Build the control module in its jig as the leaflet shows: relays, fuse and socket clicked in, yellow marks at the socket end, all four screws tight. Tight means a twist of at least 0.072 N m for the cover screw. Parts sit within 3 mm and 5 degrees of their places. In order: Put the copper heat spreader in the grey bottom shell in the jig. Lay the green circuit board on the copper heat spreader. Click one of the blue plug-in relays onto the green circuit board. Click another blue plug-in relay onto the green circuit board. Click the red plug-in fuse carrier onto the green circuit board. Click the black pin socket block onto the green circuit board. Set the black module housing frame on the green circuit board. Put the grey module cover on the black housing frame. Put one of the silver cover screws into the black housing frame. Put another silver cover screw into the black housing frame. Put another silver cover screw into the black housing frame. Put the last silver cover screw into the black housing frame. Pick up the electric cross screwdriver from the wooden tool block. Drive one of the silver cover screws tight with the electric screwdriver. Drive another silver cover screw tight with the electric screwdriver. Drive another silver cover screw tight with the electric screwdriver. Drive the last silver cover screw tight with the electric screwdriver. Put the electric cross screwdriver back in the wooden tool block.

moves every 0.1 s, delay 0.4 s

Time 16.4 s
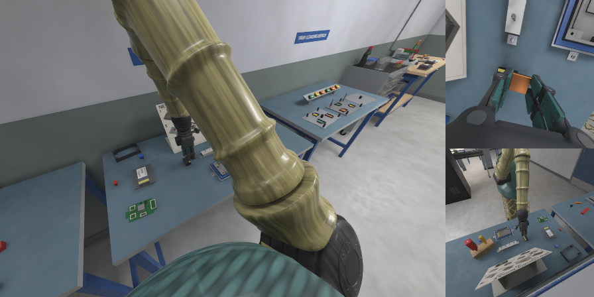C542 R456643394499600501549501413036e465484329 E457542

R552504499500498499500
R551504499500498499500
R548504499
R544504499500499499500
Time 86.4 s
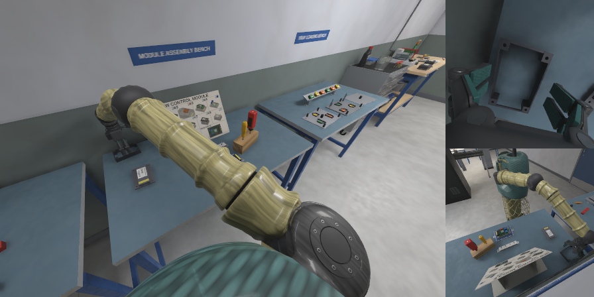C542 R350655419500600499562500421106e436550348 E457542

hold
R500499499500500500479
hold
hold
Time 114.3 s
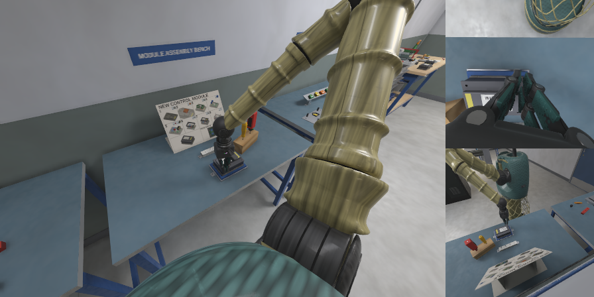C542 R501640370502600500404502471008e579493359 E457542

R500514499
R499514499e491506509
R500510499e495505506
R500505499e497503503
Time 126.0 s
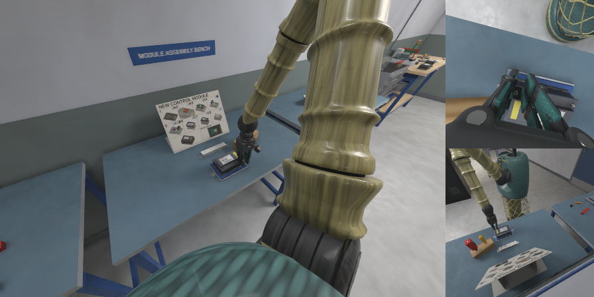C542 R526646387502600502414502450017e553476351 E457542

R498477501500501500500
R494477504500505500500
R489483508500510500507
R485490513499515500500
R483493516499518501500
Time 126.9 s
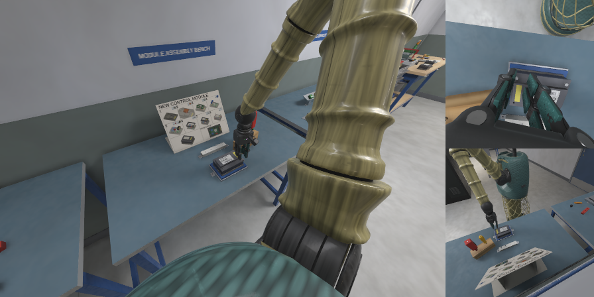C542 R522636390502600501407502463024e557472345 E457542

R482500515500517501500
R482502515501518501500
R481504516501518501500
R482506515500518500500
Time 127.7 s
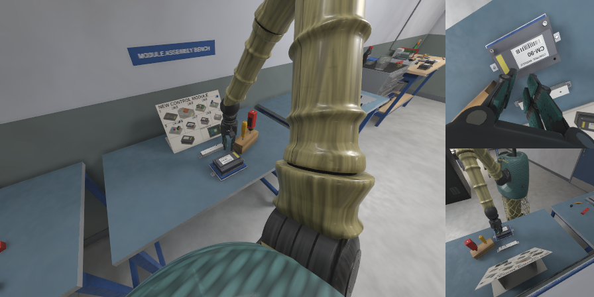C542 R506635405501600500402501518024e539475351 E457542

R482508515500517501500e476510508
R482508515501517501500e477510507
R483507514501518500500e478510507
R484507514500518500500e479511507
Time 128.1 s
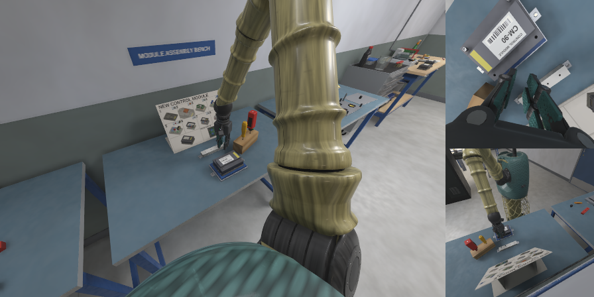C542 R498639412501600500411501545024e527479355 E457542

R485507513500515501500e481510506
R487506511501512501500e484508504
R490503508501510501500
R493502505500507500500
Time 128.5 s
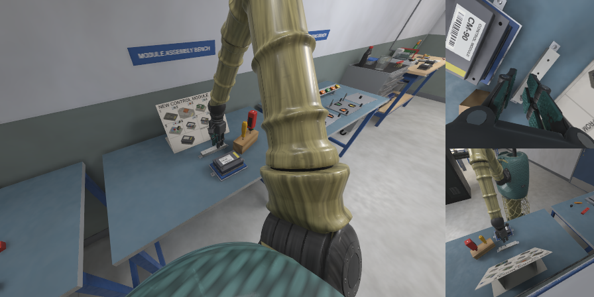C542 R489643419501600500429501570024e514485359 E457542

R496501502500504500500
R498500501
hold
hold
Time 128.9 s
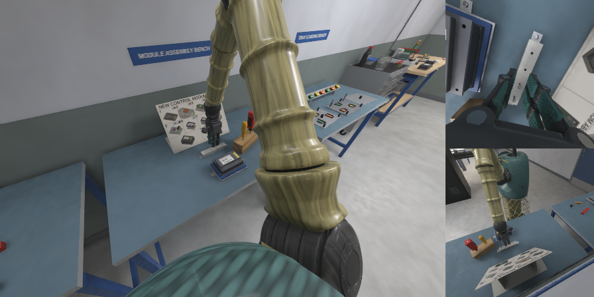C542 R485645423500600500442500581024e509487360 E457542

R500500499
hold
hold
hold
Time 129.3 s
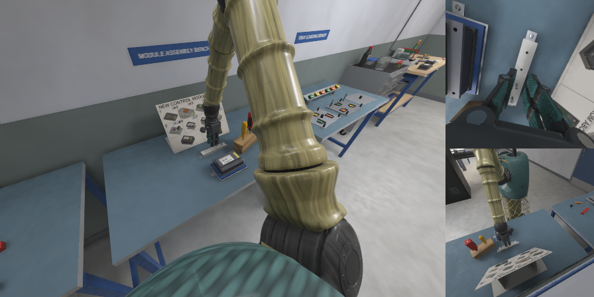C542 R484646424500600500445500583024e508488361 E457542

R501507500500501500500
R502515500
R501515501
R501510501
R500504499
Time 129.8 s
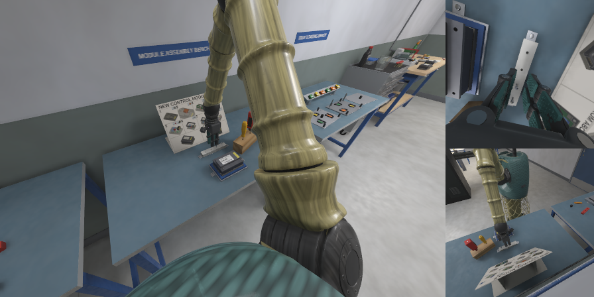C542 R484646424500600500445500583024e508488361 E457542

hold
hold
R500500500500500500476
hold
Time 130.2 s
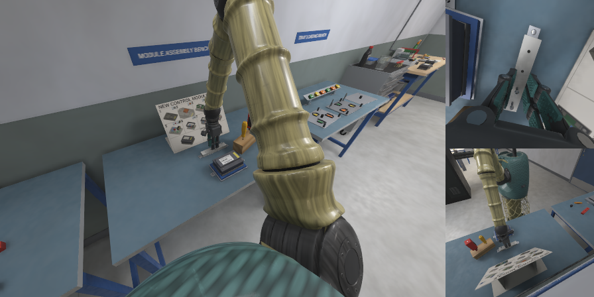C542 R484652425500600500445500584024e507492364 E457542

hold
hold
hold
hold
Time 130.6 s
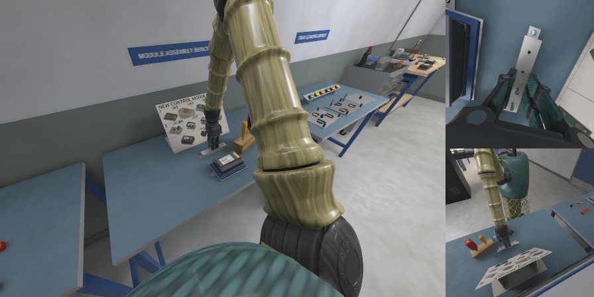C542 R484652425500600500445500584019e507492364 E457542

R500490500
R500480499
R500475497
R500477494500501500500
R499483493500506500500
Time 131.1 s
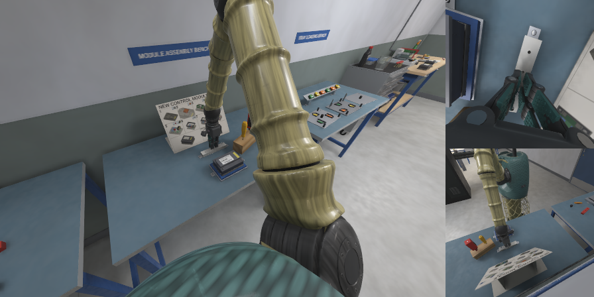C542 R484652425500600500445500584008e507492364 E457542

R500489492499511500500
R500492490499515500500e486492487
R500493487500517500500e483492485
R499494485500518499500e485492485
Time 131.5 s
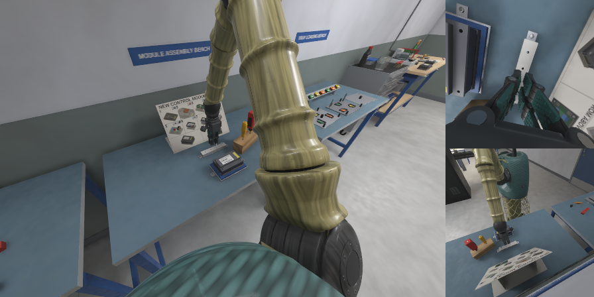C542 R484642424499600501446499584008e510486359 E457542

R500494484500518499500e486492486
R500495485500518500500e487492486
R499495485500519500500e487493486
R499495484499519500500e487494486
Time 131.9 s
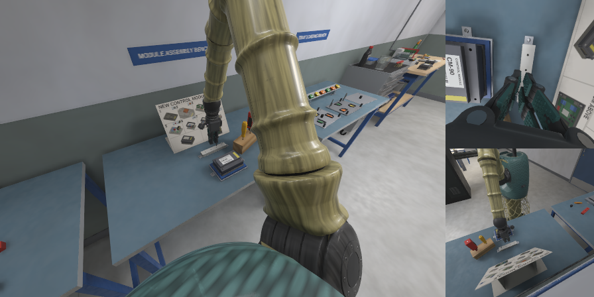C542 R484638419499600500465500594008e505481353 E457542

R500494484499518500500e486493485
R499495484500518500500e486494485
R499495484500518500500e487494484
R500495484500518500500e487495485
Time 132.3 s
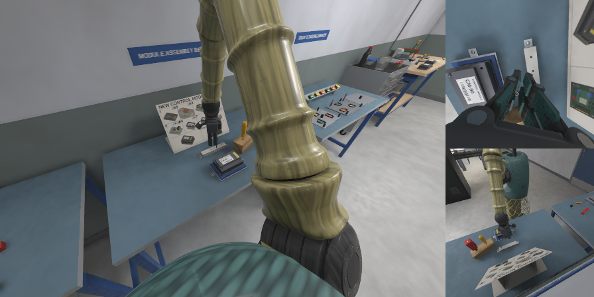C542 R484636412500600501493499600008e499478347 E457542

R500495484499518500500e487495485
R500495484499519500500e487496484
R500495485500519500500e487496484
R500496486500517500500e487496486
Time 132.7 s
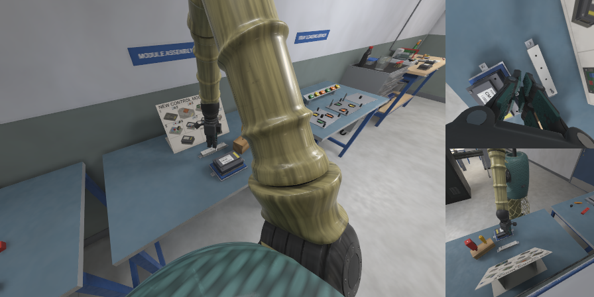C542 R484634405500600500522500598008e493475340 E457542

R500499487500516500500e488498489
R500504490500512500500e491502495
R500508493499508500500
R500510496
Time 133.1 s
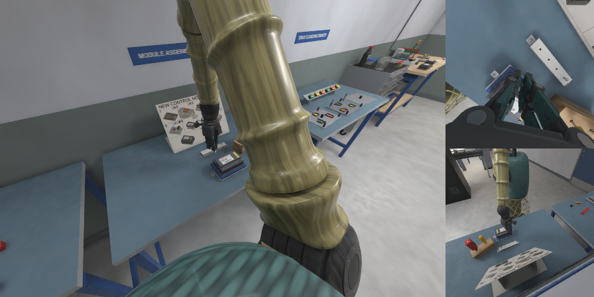C542 R484631398500600500552500585008e486472331 E457542

R500510498500501500500
R500507499
R500504500
R500502500
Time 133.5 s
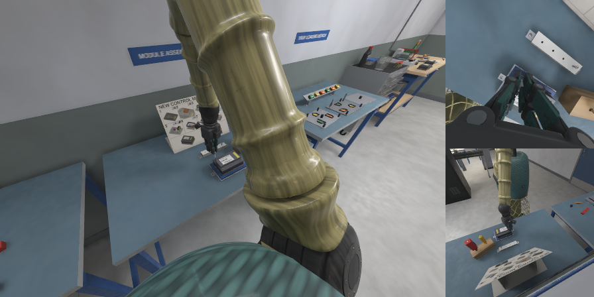C542 R484633394500600500565500576008e484473330 E457542

hold
hold
R500500499
hold
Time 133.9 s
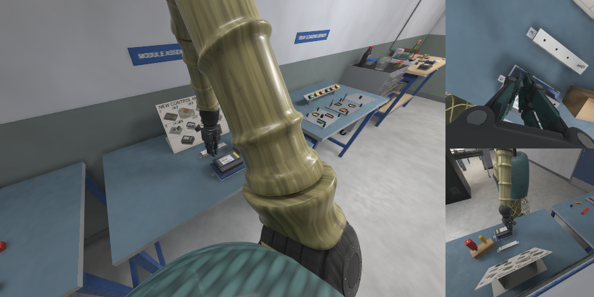C542 R484637394500600500565500576008e484475333 E457542

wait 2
R500501501500500501500
R501502501499500501500
R501503501499500501500
R500504500
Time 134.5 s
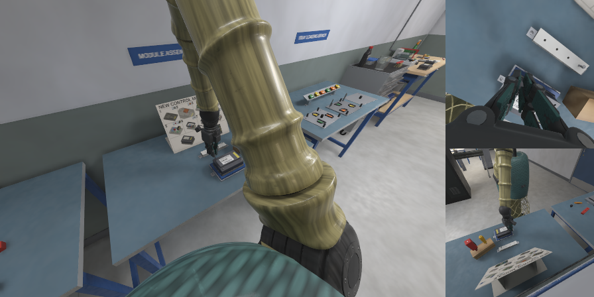C542 R484637394500600500565500576008e484475333 E457542

R499505499
R500505499
R500503500
R500501500
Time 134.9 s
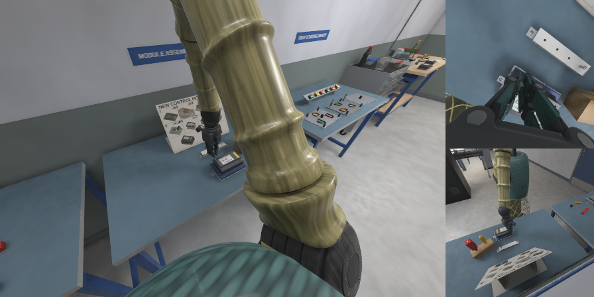C542 R485638394499600499565502576008e485475335 E457542

hold
hold
R500508499
R500515500
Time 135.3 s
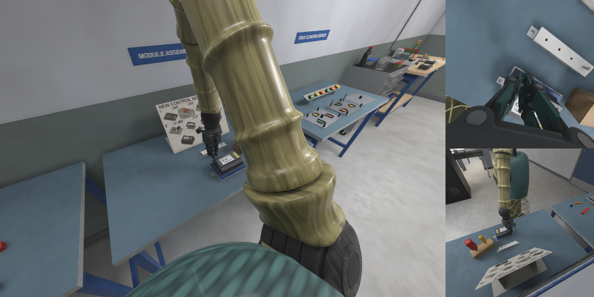C542 R485640394499600499565502576008e486476337 E457542

R500515500
R499510499
R499504499
hold
